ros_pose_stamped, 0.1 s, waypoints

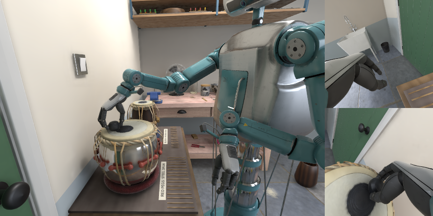R 626 -5 280, 0 1 -100, 92 38 0, 42, tips 12 17 124, 20 73 125, 4 74 125. L 269 238 140, 34 0 -94, 0 -100 0, 11, tips 15 -29 125, 15 -65 126, 6 -44 74. Base. Camera 482 638 526, -10 -96 -27, -99 11 -3
right_pose: {position: {x: 0.6261, y: -0.0053, z: 0.2802}, orientation: {x: -0.557, y: -0.831, z: -0.003, w: 0.001}}
right_gripper: {position: 0.0416}
right_thumb: {thumb_x: 0.0122, thumb_y: 0.0169, thumb_z: 0.1238}
right_index: {index_x: 0.0205, index_y: 0.0734, index_z: 0.1250}
right_middle: {middle_x: 0.0037, middle_y: 0.0736, middle_z: 0.1252}
left_pose: {position: {x: 0.2692, y: 0.2384, z: 0.1397}, orientation: {x: -0.985, y: 0.000, z: -0.175, w: 0.000}}
left_gripper: {position: 0.0107}
left_thumb: {thumb_x: 0.0147, thumb_y: -0.0286, thumb_z: 0.1248}
left_index: {index_x: 0.0154, index_y: -0.0649, index_z: 0.1256}
left_middle: {middle_x: 0.0064, middle_y: -0.0437, middle_z: 0.0744}
base: {forward: 0.0000, left: 0.0000, turn_left: 0.000}

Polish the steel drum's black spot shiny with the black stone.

right_pose: {position: {x: 0.6265, y: -0.0067, z: 0.2701}, orientation: {x: -0.562, y: -0.827, z: 0.001, w: 0.000}}
right_gripper: {position: 0.0271}
right_thumb: {thumb_x: 0.0187, thumb_y: 0.0588, thumb_z: 0.1094}
right_index: {index_x: 0.0199, index_y: 0.0478, index_z: 0.1174}
right_middle: {middle_x: 0.0044, middle_y: 0.0596, middle_z: 0.1210}
left_pose: {position: {x: 0.2710, y: 0.2381, z: 0.1399}, orientation: {x: -0.985, y: -0.001, z: -0.173, w: -0.001}}
left_gripper: {position: 0.0096}
left_thumb: {thumb_x: 0.0149, thumb_y: -0.0286, thumb_z: 0.1249}
left_index: {index_x: 0.0147, index_y: -0.0637, index_z: 0.1249}
left_middle: {middle_x: 0.0064, middle_y: -0.0438, middle_z: 0.0745}
base: {forward: 0.0001, left: 0.0006, turn_left: 0.001}
